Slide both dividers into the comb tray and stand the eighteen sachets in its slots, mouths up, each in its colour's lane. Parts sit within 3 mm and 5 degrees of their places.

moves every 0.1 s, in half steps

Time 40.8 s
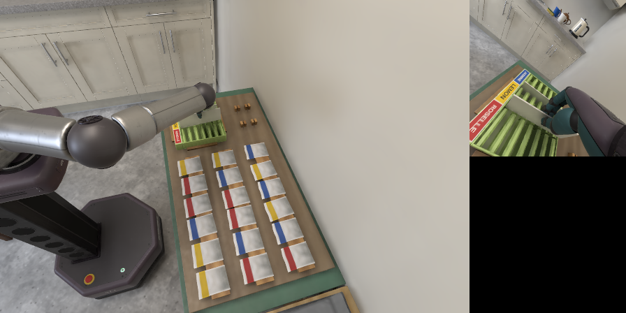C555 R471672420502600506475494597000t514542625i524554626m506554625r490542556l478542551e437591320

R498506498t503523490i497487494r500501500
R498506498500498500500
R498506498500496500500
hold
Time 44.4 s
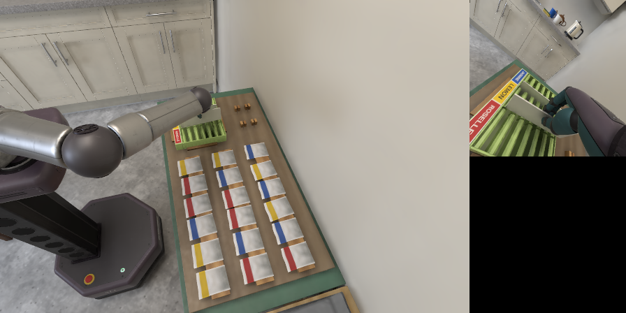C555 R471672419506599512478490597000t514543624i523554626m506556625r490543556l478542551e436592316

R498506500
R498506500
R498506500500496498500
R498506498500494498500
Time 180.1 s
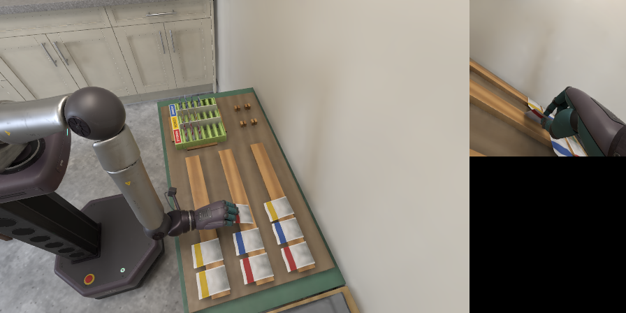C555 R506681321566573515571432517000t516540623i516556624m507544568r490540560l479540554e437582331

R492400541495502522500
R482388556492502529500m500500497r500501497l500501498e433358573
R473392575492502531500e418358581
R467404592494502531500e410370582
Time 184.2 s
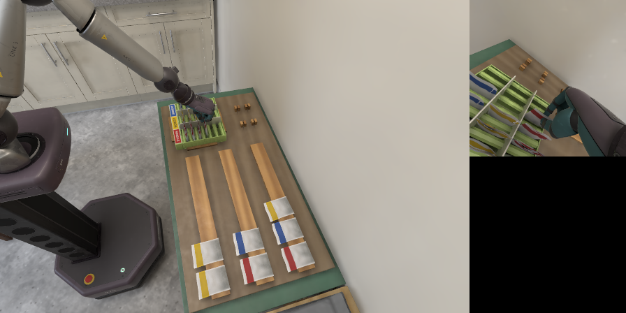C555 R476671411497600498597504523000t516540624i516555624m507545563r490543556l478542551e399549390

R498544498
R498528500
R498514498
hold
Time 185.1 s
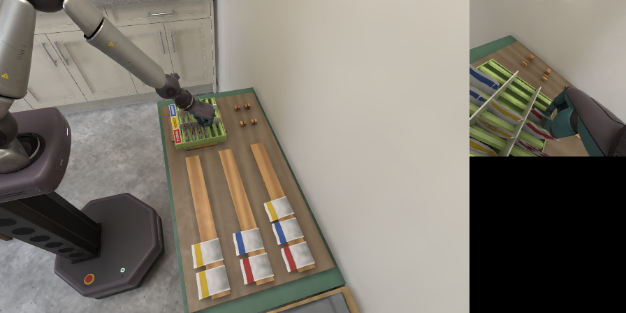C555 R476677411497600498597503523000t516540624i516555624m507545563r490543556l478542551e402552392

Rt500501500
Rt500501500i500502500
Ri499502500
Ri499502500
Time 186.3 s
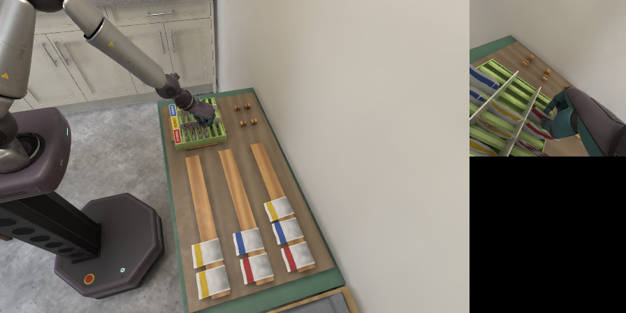C555 R476677411497600498597503523000t516539624i517564625m507545563r490543556l479542551e402552392

hold
R498490498i501503500
R498476498i501503500
R500452498i501504500
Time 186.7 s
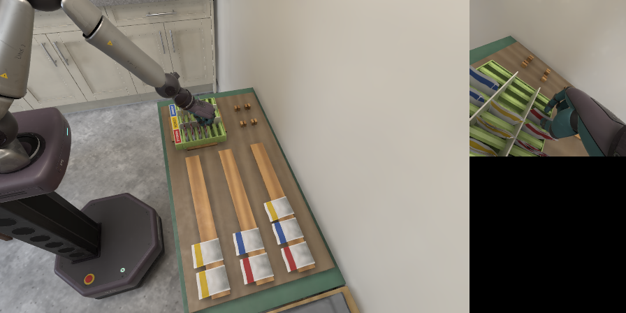C555 R476675411497600498597503523002t516539624i518568625m507545563r490543556l479542551e401552391

R501424496i501504500
R511414477501498494500i501503501
R530420446504498484500i502501501
R547442412506496475500
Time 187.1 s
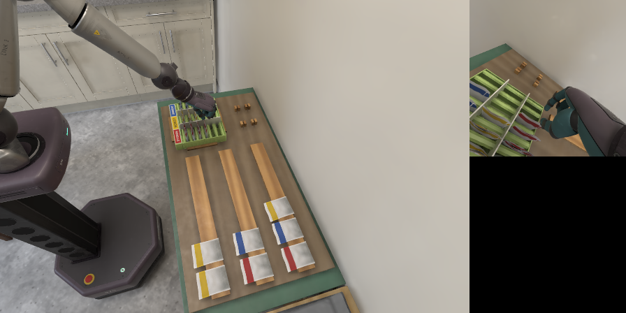C555 R478664409500600498597501523004t516539624i519572626m507545563r490543556l479542551e397545386

R560466391508496469500
R565484382509496467500i501500500e556492407
R567494380511496465500e564506406
R567500380511494465500e568516409
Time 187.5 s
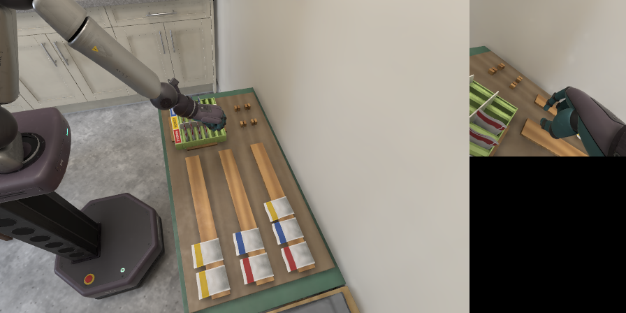C555 R490660390519598504595480525004t516539624i521571626m507545563r490543556l479542551e404542372

R567506380511494467500
R567510380511494467500
R568512378510496469500
R568514378510496469500
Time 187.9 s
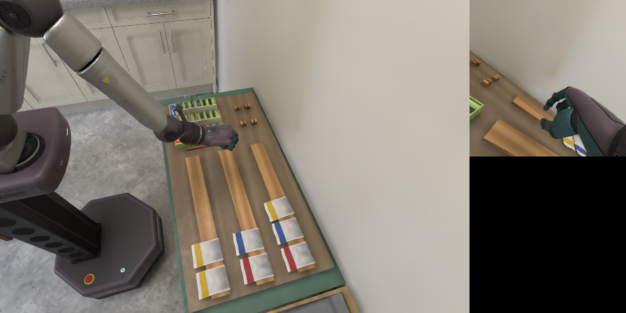C555 R502662371536593509589463526004t516539624i521571626m507545563r490543556l479542551e415547358

R567514380512496469500
R567518380512496469500
R567522380510496469500
R567530382510496469500
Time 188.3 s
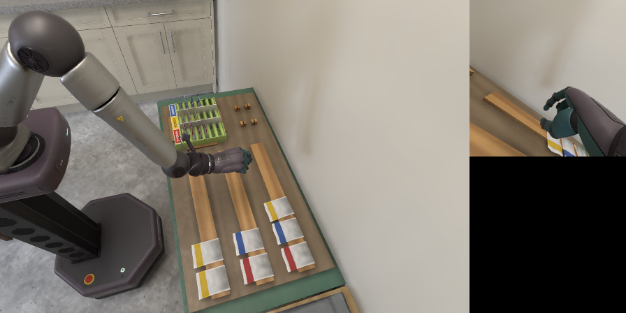C555 R514664352550585516581447526004t516539624i521571626m507545563r490543556l479542551e425556344

R567538384510496471500
R564550388510496473500
R562562394507496477500
R554572407505498480500
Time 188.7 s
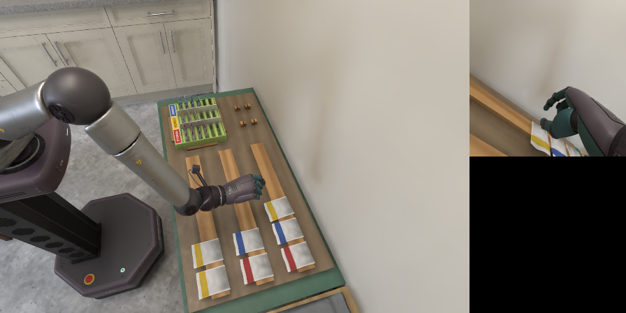C555 R525672335561576521572435525004t516539624i521571626m507545563r490543556l479542551e433572331

R543578421504498484500
R532574442
R522562461
R511542477
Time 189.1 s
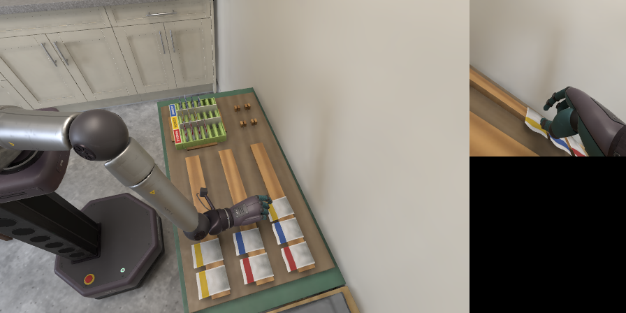C555 R531683326565573523568431524004t516539624i521571626m507545563r490543556l479542551e438589324

hold
R501508496
hold
hold
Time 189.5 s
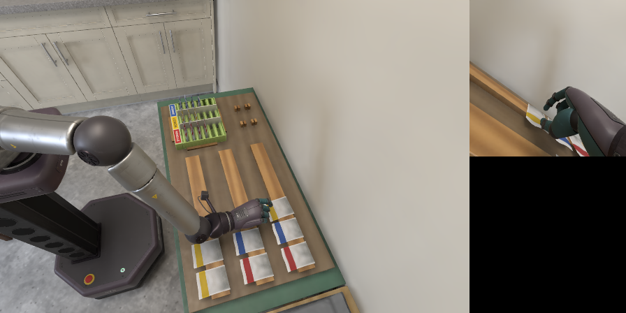C555 R531686325565572523568431524004t516539624i521571626m507545563r490543556l479542551e438593323

hold
R498498502500500498500
hold
R500502502t499488501i495495500m499499511r500497510l501498508
R504510503500502500500
R507520505
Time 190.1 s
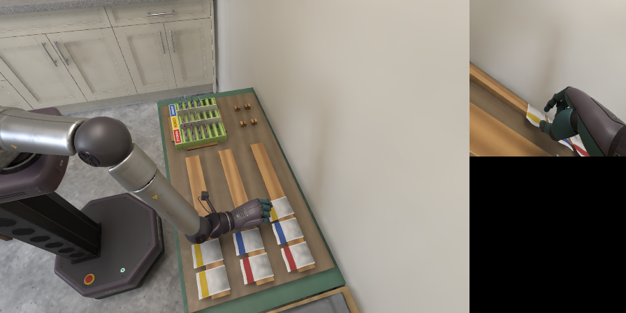C555 R532686325566572523568430524009t515531624i517568626m506543571r490540563l479540557e438594323

R511526508m500500502r500500502l500499502
R513526506i499499500m500500501r500500501l500500501
R517522506
R521512507500500498500l500500501
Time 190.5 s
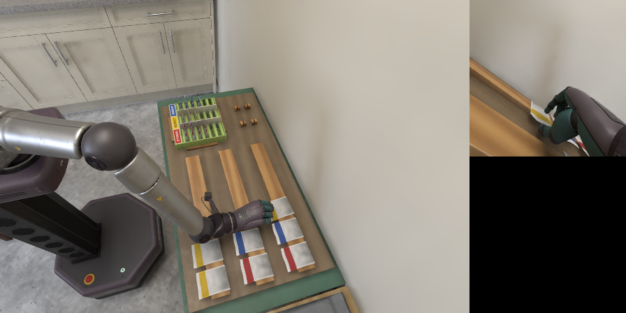C555 R534691326566572522568431523013t515528625i516566626m506543574r490540566l479539559e439598323

R523506509
R521500509
hold
hold
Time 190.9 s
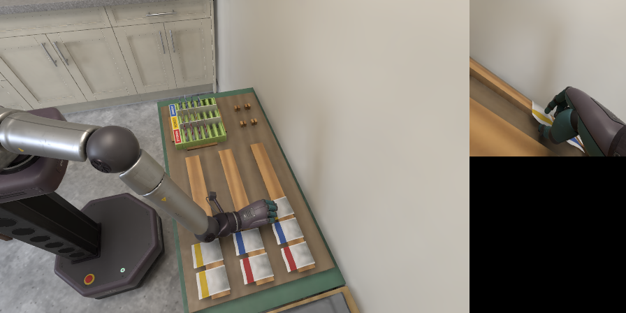C555 R537692327566572523568430523012t515528625i516566626m506544574r490540566l479539560e440601324

hold
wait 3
R498498502
R497498504
hold
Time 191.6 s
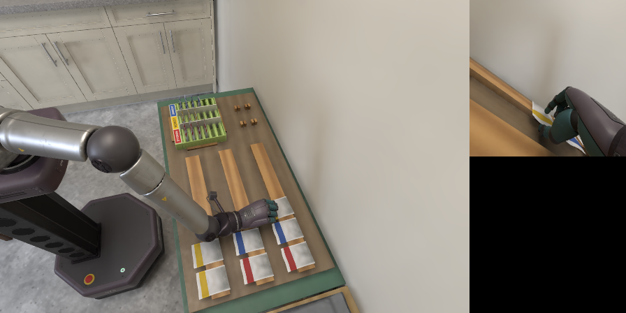C555 R538692327566572522568430523012t515528625i516566626m506544574r490540566l479539560e440601324

hold
hold
hold
R498494500t500505500i500493500
R498488500
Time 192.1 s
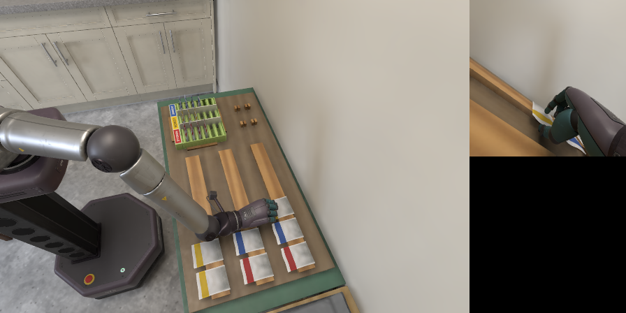C555 R538692328566572522568430523011t515528625i515565626m506544574r490540566l479539560e440601324

R498484500t500505500i500493500
R498482500t500505500i501493500
R498484500t500505500i501492500
R500484502t500501500i501496499
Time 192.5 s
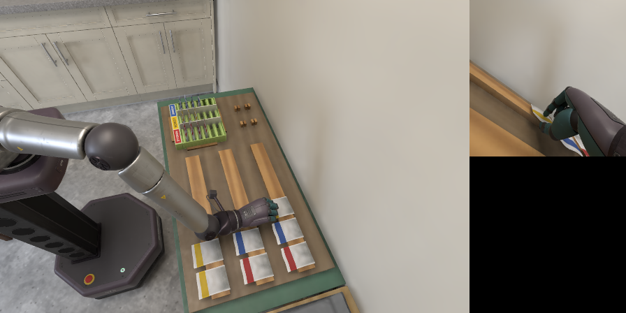C555 R538689328566571522568430523003t515533625i516558627m506544574r490540566l479539560e440599324

R500484502t500505498i501492497m500500499r500500499l500500499
R500484502t501509496i502489495m500500497r500500497l500500497
R500484500t501512496i502490496
R500484500m500500497r500500497
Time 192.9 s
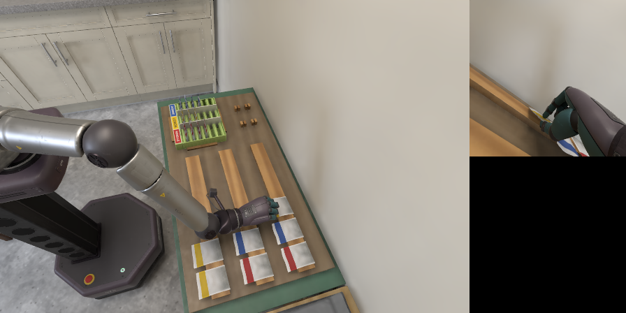C555 R538687328566571522568430523000t516536624i517554625m506544572r490540564l479539557e439597324

R502476502i501491497m500500497r500500497l501501497
R503464507500502502500m500500497r500500497
R497442518499506508500m500500497r500500497
R490422529496510514500i502490496m500500497r500500497l500500498
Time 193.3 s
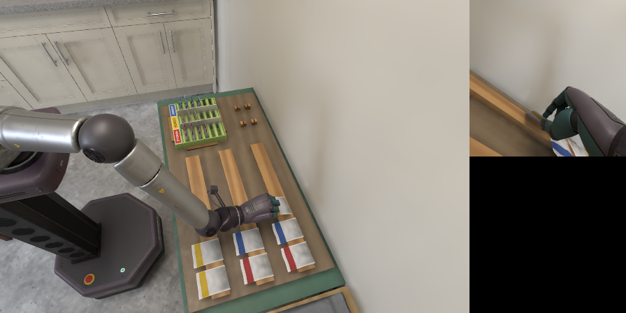C555 R538682329566572522569431523000t515538623i516554625m506544569r491540561l479540555e439592326

R477402545495514522500
R463392561492516529500m500500497r500501497l500500498
R447396577491518533500
R437408590491518535500t502508498i501491497m501500497l500501498
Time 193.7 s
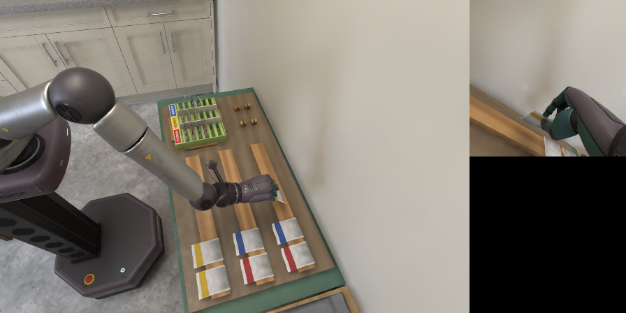C555 R534667337557581514579442519000t515538623i517553625m506544565r491541558l479540552e433571335

R429426601493514533500e430382593
R426440607494512531500m500501498r499501499e431402591
R425452613496510532500e431418589
R425458615496508530500
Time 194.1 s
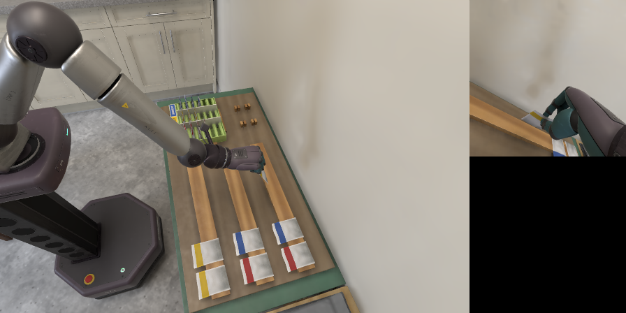C555 R522657353542590507589457514000t516538623i517553625m506545563r490541556l479541551e422553349

R425464615496508528500i502490496r500502499l500501500
R425468617496506528500
R425472617496506526500
R425474617496504526500
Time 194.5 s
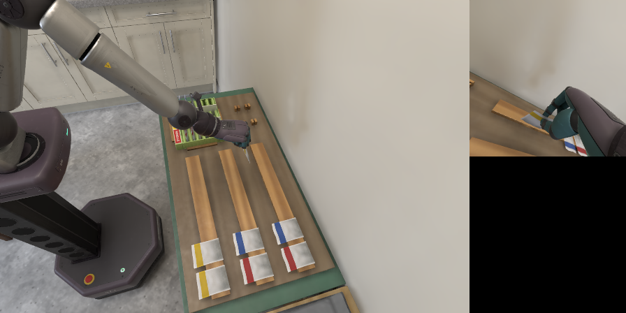C555 R510652371528596504595471511000t516538623i517553625m506545563r490543556l478542551e411544363

R423478616496504526500
R425480619497502524500
R423484618497502524500
R425488619497500522500
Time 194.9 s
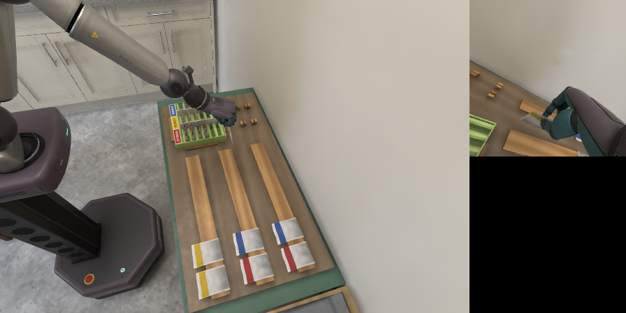C555 R498649390515599502598484510000t516538623i517553625m506545563r490543556l478542551e400541376

R425492617497498520500
R425496617497496518500
R423500616498496516500
R423506614498494514500
